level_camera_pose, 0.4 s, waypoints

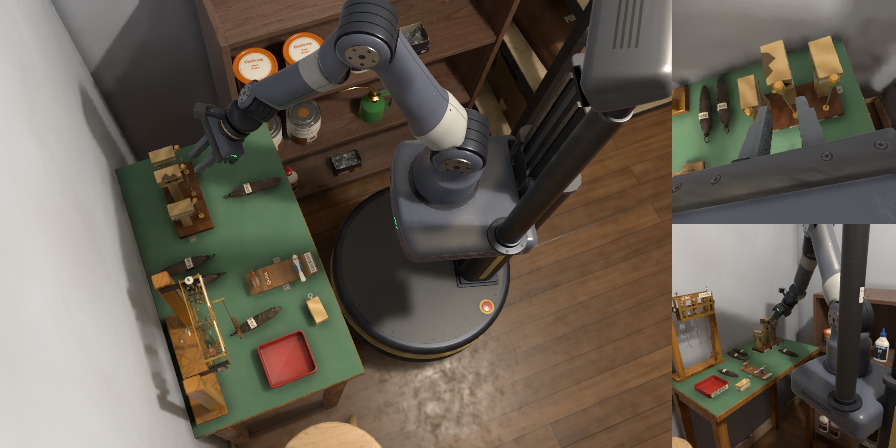R -254 1299 650, -65 71 -26, -37 0 93, 28. Camera 2236, 4 93 36, 100 -4 0
R436825413435571474463500593028

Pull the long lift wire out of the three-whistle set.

R430826410435572474462499592028
